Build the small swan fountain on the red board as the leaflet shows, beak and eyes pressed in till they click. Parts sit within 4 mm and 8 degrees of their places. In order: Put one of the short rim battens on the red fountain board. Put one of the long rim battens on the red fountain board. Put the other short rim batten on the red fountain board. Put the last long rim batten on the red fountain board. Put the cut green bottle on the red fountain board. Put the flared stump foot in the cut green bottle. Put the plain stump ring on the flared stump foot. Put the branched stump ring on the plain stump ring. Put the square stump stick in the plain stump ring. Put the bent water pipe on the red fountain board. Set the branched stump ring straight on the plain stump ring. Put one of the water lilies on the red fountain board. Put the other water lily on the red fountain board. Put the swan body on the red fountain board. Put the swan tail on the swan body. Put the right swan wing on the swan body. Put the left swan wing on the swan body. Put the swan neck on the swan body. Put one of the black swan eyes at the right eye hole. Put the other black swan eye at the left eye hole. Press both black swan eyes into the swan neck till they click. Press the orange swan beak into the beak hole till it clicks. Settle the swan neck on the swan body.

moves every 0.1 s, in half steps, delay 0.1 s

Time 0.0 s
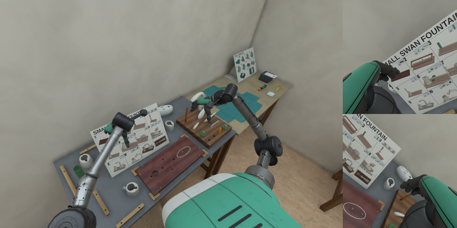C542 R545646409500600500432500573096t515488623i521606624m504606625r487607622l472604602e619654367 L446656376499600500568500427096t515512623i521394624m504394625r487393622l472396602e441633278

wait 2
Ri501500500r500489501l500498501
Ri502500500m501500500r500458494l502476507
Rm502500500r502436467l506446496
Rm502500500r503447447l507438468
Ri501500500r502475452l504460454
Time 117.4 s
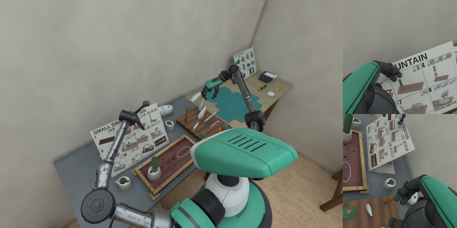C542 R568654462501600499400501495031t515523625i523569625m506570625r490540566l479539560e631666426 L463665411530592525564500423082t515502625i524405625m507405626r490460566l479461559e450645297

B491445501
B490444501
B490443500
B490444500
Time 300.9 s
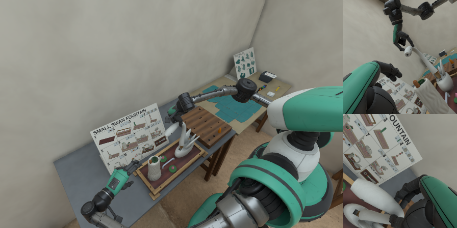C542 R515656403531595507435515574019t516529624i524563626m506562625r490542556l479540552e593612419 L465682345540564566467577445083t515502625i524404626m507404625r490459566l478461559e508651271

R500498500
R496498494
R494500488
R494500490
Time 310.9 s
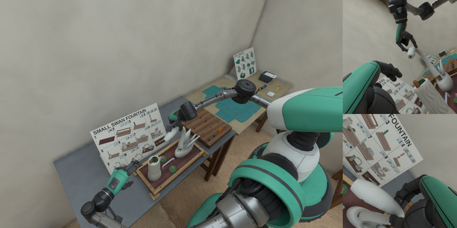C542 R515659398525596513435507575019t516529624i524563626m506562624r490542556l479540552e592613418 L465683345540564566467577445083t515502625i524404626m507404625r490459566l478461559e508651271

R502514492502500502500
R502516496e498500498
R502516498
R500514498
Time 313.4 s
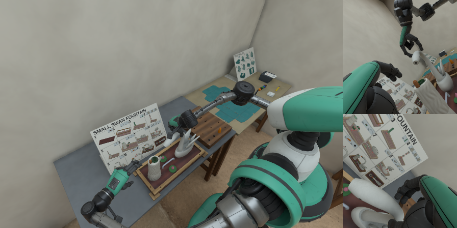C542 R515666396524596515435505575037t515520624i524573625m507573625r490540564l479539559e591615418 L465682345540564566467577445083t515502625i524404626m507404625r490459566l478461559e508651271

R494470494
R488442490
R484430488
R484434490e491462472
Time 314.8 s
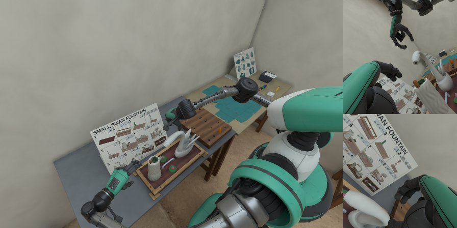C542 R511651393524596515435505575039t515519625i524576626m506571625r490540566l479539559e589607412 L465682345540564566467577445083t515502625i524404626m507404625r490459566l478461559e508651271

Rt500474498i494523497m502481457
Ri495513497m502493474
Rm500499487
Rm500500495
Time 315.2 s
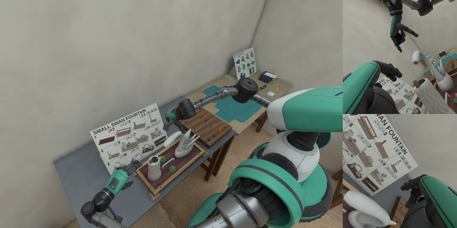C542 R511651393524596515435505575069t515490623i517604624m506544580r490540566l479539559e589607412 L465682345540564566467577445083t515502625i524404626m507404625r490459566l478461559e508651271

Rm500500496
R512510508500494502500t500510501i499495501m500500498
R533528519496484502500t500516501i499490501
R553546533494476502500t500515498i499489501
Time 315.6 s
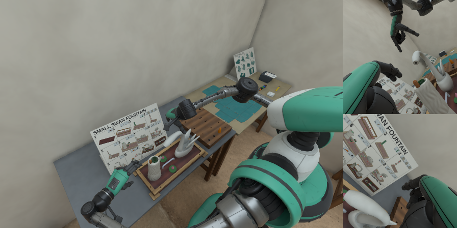C542 R512652393523596515433504574069t515489623i515604624m506543574r490540566l479539559e590607414 L465683344540564566467577445083t515502625i524404626m507404625r490459566l478461559e508651271

R569558542492470504500t500512493i500487496
R575566546490466504500t500512486i500487489
R577568546490464504500t501511485i501487483e600536583
R577568544490464502500t501511489i501489486e608534571
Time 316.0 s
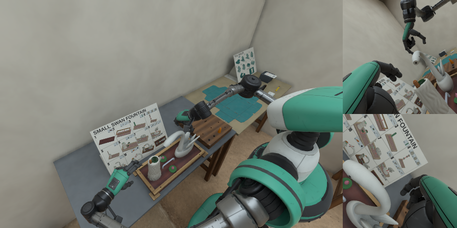C542 R525664402517597515419505558041t515509618i515586621m506544574r490540566l479539559e606614433 L465682345540564566467577445083t515502625i524404626m507404625r490459566l478461559e508651271

R577568542490464502500t502512494i502490492e614534559
R575566542490464504500i502489498
R575566544488464504500i501490500
R575566546488464504500t500505500i500495500
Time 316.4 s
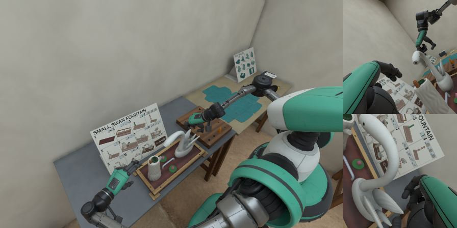C542 R541679411510599512406506533020t517523606i517572607m506544574r490540566l479539559e631621446 L465683345540564566467577445083t515502625i524404626m507404625r490459566l478461559e508651271

R575568546490466504500t500499501i499500500
R575568546490466504500t499498500i500498499m500500499r500500499l500500499
R573566544490464504500t500499500i500498500m500500501r500500501l500500501
R571566544490464504500t500500499i500499500m500500501r500500501e592508484
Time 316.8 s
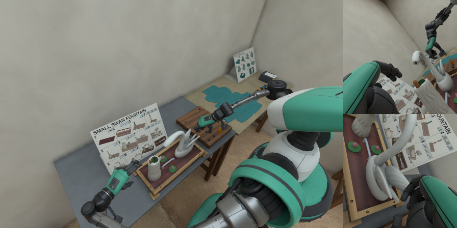C542 R558694421505600507400504506016t517525607i517568607m506544574r490540566l479539559e658629448 L465682345540564566467577445083t515502625i524404626m507404625r490459566l478461559e508651271

R571568546492466504500t500504499i500497499m500500499r500500499l500500499e574502482
R555568537494474504500t500503500i500499500m500500499r500501500l501500500
R529566519496486502500t500502500i500498500r500500499l500500499
R510550508i500501501m500500501r500500501l500500501
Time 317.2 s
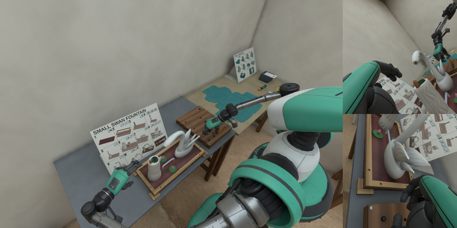C542 R572709430500600501402501482012t517527606i518565607m506543573r490540565l479539559e674631445 L465682345540564566467577445083t515502625i524404626m507404625r490459566l478461559e508651271

R502522502500498500500t500501500i500499500
R500504498i500501500
hold
hold
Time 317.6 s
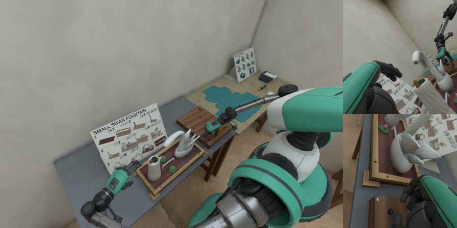C542 R573716431500600501402500479011t517528606i518565608m506543574r490540566l479539560e673633445 L465683345540564566467577445083t515502625i524404626m507404625r490459566l478461559e508651271

R500516502
R500534502
R500540500
R500536500
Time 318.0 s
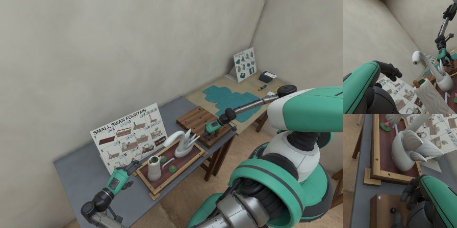C542 R573719431500600501402500479011t517529606i518566608m506543574r490540566l479539560e672634445 L465682345540564566467577445083t515502625i524404626m507404625r490459566l478461559e508651271

R500520500
hold
hold
R502500500t501502500i500498500
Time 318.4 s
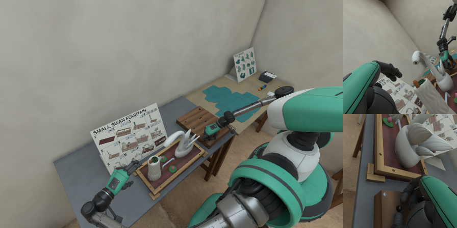C542 R573724431500600501402500479011t517529606i518566607m506543574r490540566l479539560e670636445 L465682345540564566467577445083t515502625i524404626m507404625r490459566l478461559e508651271

Rt501505500i501495500
R500500500i500495500
Ri500495500
Ri500496500
Ri501496500
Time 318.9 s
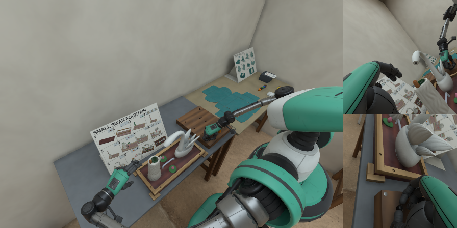C542 R573724431500600501402500479004t518533606i518561607m506543574r490540566l479539560e670636445 L465682345540564566467577445083t515502625i524404626m507404625r490459566l478461559e508651271

Rt500502500i501495500
Rt500503500
Rt500500499i500499500
Rt500502498i500498498m500500498r500500498l500500498
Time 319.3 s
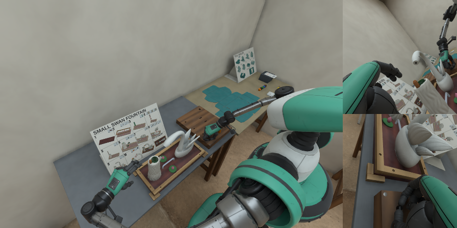C542 R573724431500600501402500479001t518534607i519557608m506543574r490540566l479539560e670636445 L465682345540564566467577445083t515502625i524404626m507404625r490459566l478461559e508651271

Rm500500497r500500497l501500497
R500498500t500504498i500497498m500500497
R500492500m500500497r500500497l501501497
R500474500t500503499m500500497r500500497
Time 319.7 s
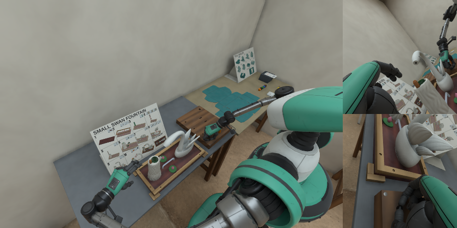C542 R573724431500600501402500479001t518534605i519557607m506543572r490540564l479539557e670636445 L465682345540564566467577445083t515502625i524404626m507404625r490459566l478461559e508651271

R498456498498500498500m500500497l500500498
R492440490494502492500i501496499m500500497r500500497l500500498e496474504
R486432484492504484500
R477428477487506478500m500500497r500501498l500501498
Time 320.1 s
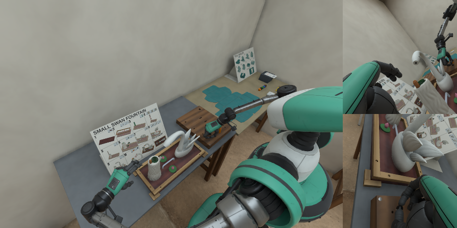C542 R573715430503600499402502480001t517535606i518557607m506543568r490540561l479540555e671633445 L465682345540564566467577445083t515502625i524404626m507404625r490459566l478461559e508651271

R473430473483508474500
R473432471483508472500
R473432471483508472500t501504499m500501499r499501499l500501499
R473432471483508472500
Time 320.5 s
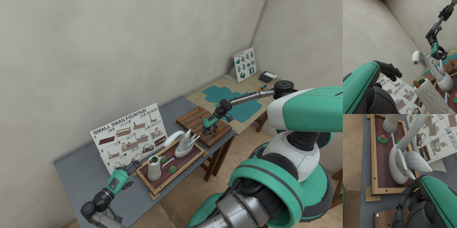C542 R568700424520597487403518484001t517534606i519557608m506544565r491541559l479541553e663628448 L465683345540564566467577445083t515502625i524404626m507404625r490459566l478461559e508651271

R473434471483508472500e442472506
R477444475485508476500e446474501
R481456480488506482500e460482499
R490474490492504490500
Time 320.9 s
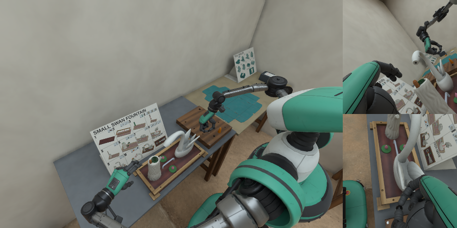C542 R563686417537589474407534487001t518535606i519557608m506544565r490541558l478541552e651622449 L465683345540564566467577445083t515502625i524404626m507404625r490459566l478461559e508651271

hold
R502500502500500500500
hold
hold
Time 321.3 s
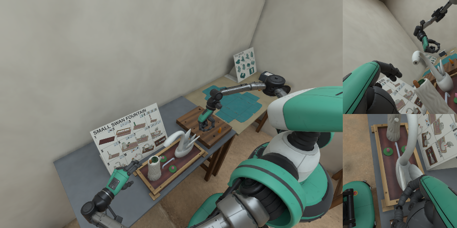C542 R562683416540587470408538487001t518535606i519557608m506544565r490541558l478541552e648621449 L465682345540564566467577445083t515502625i524404626m507404625r490459566l478461559e508651271

hold
hold
R500500500
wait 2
B502502500
R500500500 B507506500
B515512500
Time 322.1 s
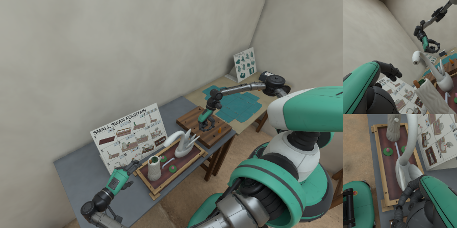C542 R562683416540587470408538487001t518535606i519557608m506544565r490541558l478541552e647621449 L465682345539564566467577445083t515502625i524404626m507404625r490459566l478461559e508651271

B523518500
B529524500
B533527500
B536529501
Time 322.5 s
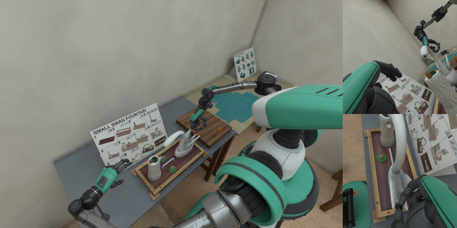C542 R548683418540587470408538487001t518535606i519557608m506544565r490541558l478541552e636621450 L451682346539564566467577445083t515502625i524404626m507404625r490459566l478461559e496651272

B536530501
B535529500
B532525500
B528521500
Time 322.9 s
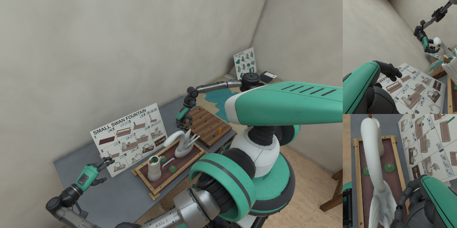C542 R527683420541586470409538487001t518535606i519557608m506544565r490541558l478541552e616621452 L430683348540564566468577445083t515502625i524404626m507404625r490459566l478461559e477651275

B525518498
B515511500
hold
L539484469
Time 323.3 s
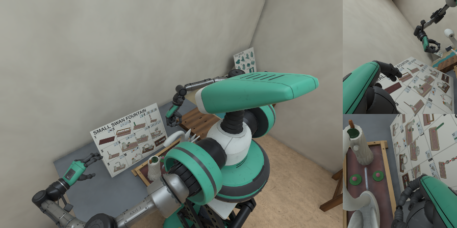C542 R514684424541586469409539487001t518535606i519557608m506544565r490541558l478541552e608620454 L417684353541564565468577445083t515502625i524404626m507404625r490459566l478461559e466648271

L531492477
hold
L500508494
L502506490
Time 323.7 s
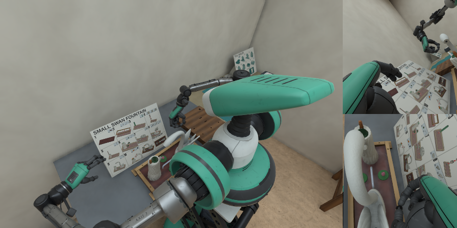C542 R519682421540587470408537487001t518535606i519557608m506544565r490541558l478541552e609620454 L422682350540564566467577445083t515502625i524404626m507404625r490459566l478461559e468646268

hold
hold
hold
L510502488502498502500
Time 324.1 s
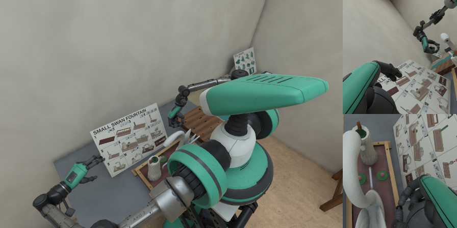C542 R518683421540587470408538487001t518535606i519557608m506544565r490541558l478541552e609620454 L421682350540564566467577445083t515502625i524404626m507404625r490459566l478461559e467646268

R500500494498500498500 L510502490
R492498486494504490500
R483496480489506480500
R475494475485508474500
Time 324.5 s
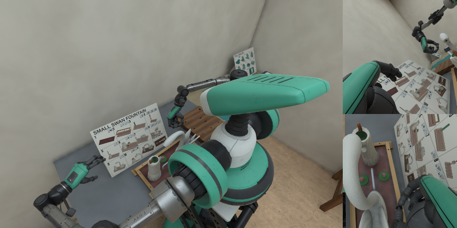C542 R517682420544584467410542487001t518535606i519557608m506544565r490541558l478541552e607620454 L422682350540564565467577445083t515502625i524404626m507404625r490459566l478461559e468646267

R471494471483510470500 L508500488
R471494469481508468500
R473494467481508470500
R477494463481508470500
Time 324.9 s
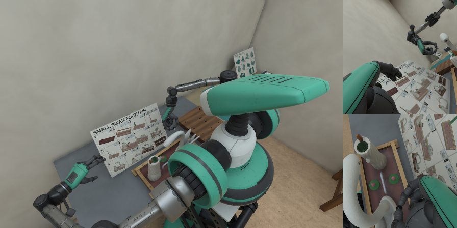C542 R510680414558567453421559486001t518535606i519557608m506544565r490541558l478541552e592621452 L421682350540564565467577445083t515502625i524404626m507404625r490459566l478461559e468646267

R479494459481506468500
R481494454481504468500e399526459
R485496450481502470500
R489494448483500470500
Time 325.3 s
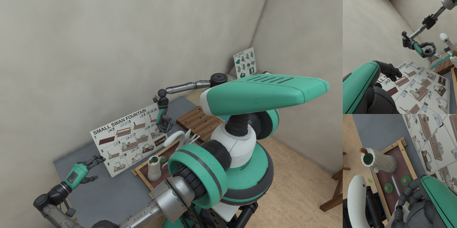C542 R504677407567544440435573482001t518535606i519557608m506544565r490541558l478541552e578623448 L422683350540564565467577445083t515502625i524404626m507404625r490459566l478461559e468646267

R492494442481500468500
R496494438479498469500t501503499i500496497r500501499 L508498490502498500500
R500494434479494469500
R504492428481492468500
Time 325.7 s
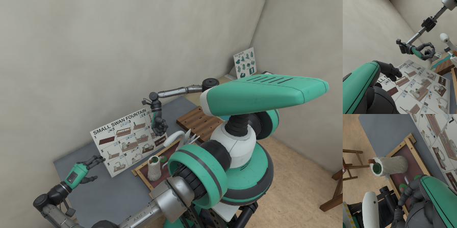C542 R497675400569519430451583474001t518535606i518557608m506544565r490542558l478541552e567628442 L421682350540564565467577445083t515502625i524404626m507404625r490459566l478461559e468646267

R514492424483492474500
R536494423488492484500 L510500488
R554496427494490492500t500503499i500497499
R550494443t500502499i500498499m500500501r500500501l500499501
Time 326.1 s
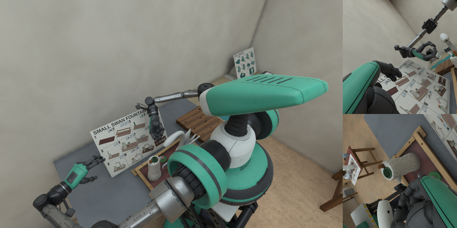C542 R495674393567500425464587468001t519534607i519557607m506544565r490542557l478541552e561633438 L421682349540564565467577445083t515502625i524404626m507404625r490459566l478461559e468646267

R535496459m500500502r500499502e467508469
Rl501499502e461508465
Rm500500502r500499502
Rr500500501l501499500
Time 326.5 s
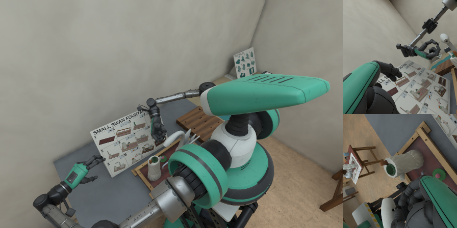C542 R497673390567500426464588468001t518534607i519557607m506544566r490541559l478540554e563633439 L421682349540564565467577445083t515502625i524404626m507404625r490459566l478461559e468646267

R529496469
hold
Rl501499500
hold
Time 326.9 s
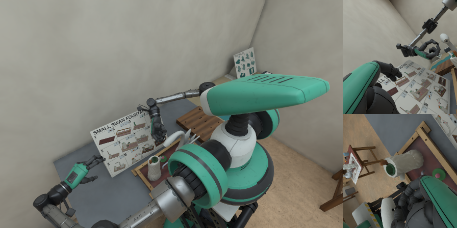C542 R497673390567500426464588468001t518534607i519557607m506544567r490541560l479539554e563633439 L421682350540564565467577445083t515502625i524404626m507404625r490459566l478461559e468646267

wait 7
R529498465
R531498463
hold
hold
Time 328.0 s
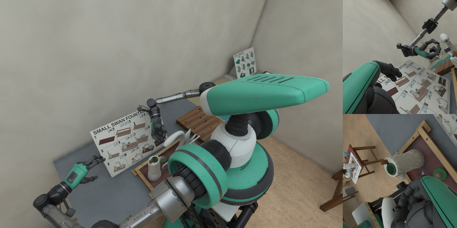C542 R498674390567500426464588468001t518534607i519557607m506544567r490541560l479539554e563633439 L421682350540564565467577445083t515502625i524404626m507404625r490459566l478461559e468646267

hold
R525498469500482502500
R525496467500476502500
R527496465502474502500
R527496463502472502500
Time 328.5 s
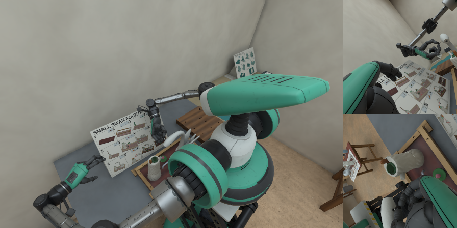C542 R498674390570501429465588467001t518534607i519557607m506544567r490541560l479539554e561633438 L421682350540564565467577445083t515502625i524404626m507404625r490459566l478461559e468646267

R529496463502472502500
R531498465500474502500
R531498465
R531498465498482500500
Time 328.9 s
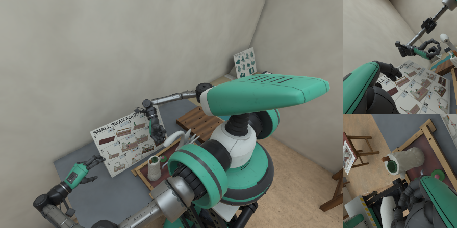C542 R498674390577504436467588466001t518534607i519557607m506544567r490541560l479539554e558632434 L421682349540564565467577445083t515502625i524404626m507404625r490459566l478461559e468646267

hold
hold
R533498463498484500500
R533498463500482500500
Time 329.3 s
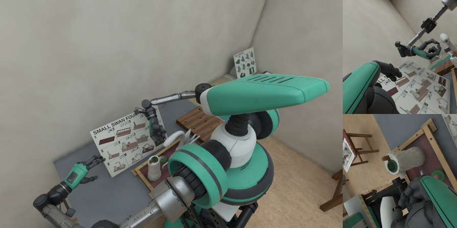C542 R498674390578504437468588465001t518534607i519557607m506544567r490541560l479539554e557632434 L421682350540564565467577445083t515502625i524404626m507404625r490459566l478461559e468646267

R533496463
R533496463
R535498463
R535498463
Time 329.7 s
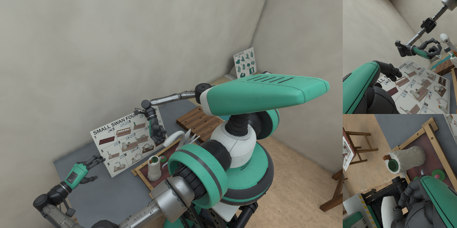C542 R498673389579504439468588465001t518534607i519557607m506544567r490541560l479539554e557632434 L421682349540564565467577445083t515502625i524404626m507404625r490459566l478461559e468646267

R535498465498488502500
R535498465
R531498467498488500500
hold
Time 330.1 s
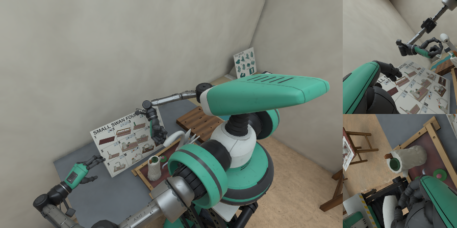C542 R500673388579505439468588465001t518534607i519557607m506544567r490541560l479539554e558632435 L421682350540564565467577445083t515502625i524404626m507404625r490459566l478461559e468646267

hold
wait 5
Rt500501499i500499499
Rt500501500i500499500
Rt500499500i500501500
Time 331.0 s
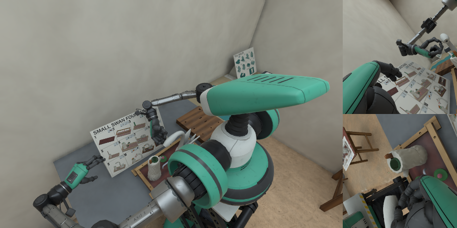C542 R500673387579504439468588465001t518534607i519557607m506544567r490541560l479539554e558632435 L421682350540564565467577445083t515502625i524404626m507404625r490459566l478461559e468646267

Rt500498500i500502500
Rt500497500i500503500
Rt500494500i499507500m500500502r500500502l500500502
Rt499494501i499508500m500499504l500500503
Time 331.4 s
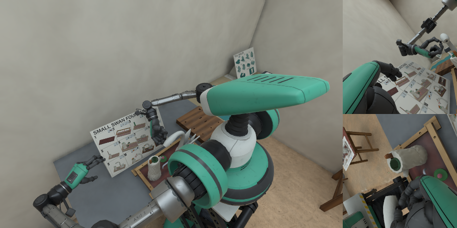C542 R500673387579504439468588465004t518533606i519558607m506544567r490541560l479539554e558632435 L421682350540564565467577445083t515502625i524404626m507404625r490459566l478461559e468646267

Rt499495500i499507500m500499505
Rt499498500m500500504r500500502
Rm500500503r500500502l500500502
Rr500500502
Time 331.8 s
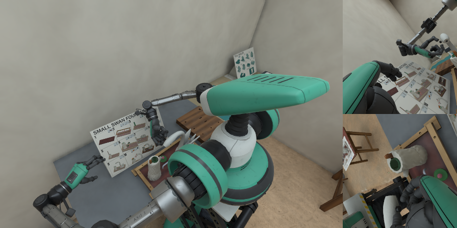C542 R500673387579504439468588465013t518527607i517567608m506543572r490541562l479539557e558632435 L421682350540564565467577445083t515502625i524404626m507404625r490459566l478461559e468646267

Rr500500502l500500502
hold
Rl500500501
R519498475498486500500r500499501
R508496482498482500500
R506494482
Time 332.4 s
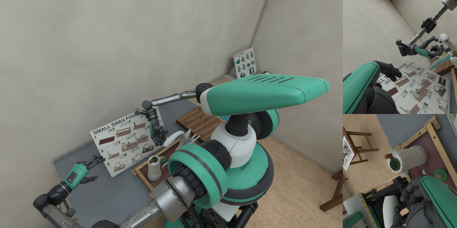C542 R499673388579504439468588465013t517527607i517567608m506543574r490541565l478539559e557632434 L422682350540564565467577445083t515502625i524404626m507404625r490459566l478461559e468646267

R517496476498482500500
R527498467498480502500
R531498461498478502500
R533496459498476502500
